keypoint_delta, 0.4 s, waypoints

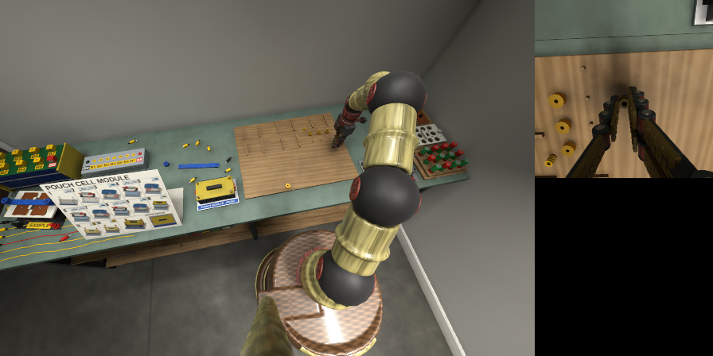R 362 890 651, 0 100 1, 20 1 -98, 12. Camera 943, 0 89 45, 100 0 0

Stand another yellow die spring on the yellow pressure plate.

R442452480501499493500499502
